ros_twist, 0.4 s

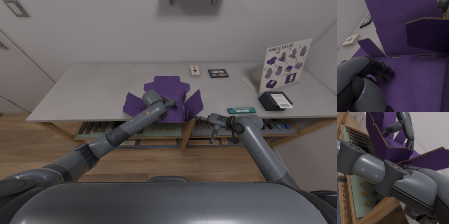R 422 -231 821, 9 11 -99, 66 74 14, 72, tips 125 4 34, 34 144 95, 6 40 64, -13 37 59. L 532 -4 819, -1 2 -100, -73 69 2, 96, tips 17 13 122, 29 -106 123, 6 -108 124, -18 -107 121. Base. Head 0 55. Camera 121 0 1407, 57 0 -82, 0 -100 0

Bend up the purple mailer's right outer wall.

right_twist: {linear: {x: -0.112, y: -0.004, z: 0.006}, angular: {x: -0.04, y: 0.03, z: 0.12}}
right_gripper: {position: 0.073}
right_thumb: {thumb_x: 0.000, thumb_y: 0.000, thumb_z: 0.000}
right_index: {index_x: -0.002, index_y: -0.003, index_z: 0.005}
right_middle: {middle_x: 0.000, middle_y: 0.000, middle_z: 0.000}
right_ring: {ring_x: 0.000, ring_y: 0.000, ring_z: 0.000}
left_twist: {linear: {x: 0.000, y: 0.000, z: 0.000}, angular: {x: 0.00, y: 0.00, z: 0.00}}
left_gripper: {position: 0.096}
left_thumb: {thumb_x: 0.000, thumb_y: 0.000, thumb_z: 0.000}
left_index: {index_x: 0.000, index_y: 0.000, index_z: 0.000}
left_middle: {middle_x: 0.000, middle_y: 0.000, middle_z: 0.000}
left_ring: {ring_x: 0.000, ring_y: 0.000, ring_z: 0.000}
cmd_vel: {linear: {x: 0.000, y: 0.000}, angular: {z: 0.000}}
head: {pan: 0.00, tilt: 0.00}
